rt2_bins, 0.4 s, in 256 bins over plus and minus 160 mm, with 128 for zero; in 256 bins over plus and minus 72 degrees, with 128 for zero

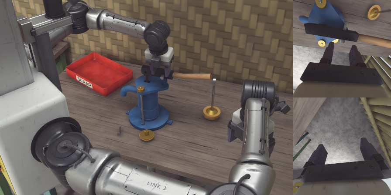R 461 -401 357, 0 0 -100, 0 -100 0, 94. L 572 110 292, 15 9 -99, 52 -86 0, 44. Base. Camera -156 -811 1083, 46 64 -62, 80 -60 -4

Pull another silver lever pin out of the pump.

0 128 128 128 128 128 128 0 128 128 117 128 128 127 170 128 128 128
